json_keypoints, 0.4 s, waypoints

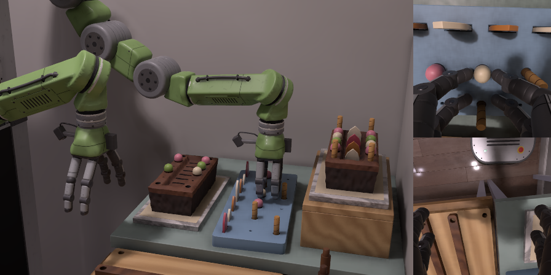R 338 -153 117, 0 0 -100, 0 100 0, 126, tips 18 -74 147, 18 74 147, -18 74 147, -18 -74 147. L 634 144 45, 0 0 -100, -14 99 0, 22, tips 18 19 147, 18 -19 147, -18 -20 146, -18 20 147. Base. Camera 919 -1035 587, -34 89 -32, 93 36 0
{"right": {"points": [338.0, -153.4, 236.6, 337.8, -226.4, 116.6, 337.8, -80.3, 116.6], "thumb": [18.4, -73.8, 146.7], "index": [18.4, 73.6, 146.7], "middle": [-18.4, 73.6, 146.7], "ring": [-18.4, -73.6, 146.7]}, "left": {"points": [633.8, 144.3, 164.5, 631.1, 165.2, 44.5, 636.9, 123.5, 44.5], "thumb": [18.4, 18.8, 146.6], "index": [18.4, -19.3, 146.9], "middle": [-18.4, -20.3, 146.3], "ring": [-18.4, 19.8, 146.8]}, "base": [0.0, 0.0, 0.000]}

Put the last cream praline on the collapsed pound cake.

{"right": {"points": [338.1, -153.5, 236.6, 337.9, -226.4, 116.5, 337.9, -80.3, 116.6]}, "left": {"points": [633.8, 144.3, 164.6, 632.5, 155.5, 44.6, 635.6, 133.3, 44.6], "thumb": [18.4, 12.6, 143.8], "index": [18.4, -8.9, 144.1], "middle": [-18.4, -10.6, 143.4], "ring": [-18.4, 9.6, 143.6]}, "base": [0.2, 0.0, 0.000]}
